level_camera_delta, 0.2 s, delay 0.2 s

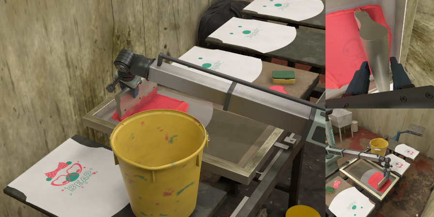R -193 987 1673, -4 87 49, -82 -30 48, 43. Camera 1091, -3 54 84, 100 6 0

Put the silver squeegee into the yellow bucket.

R497509495508509468500
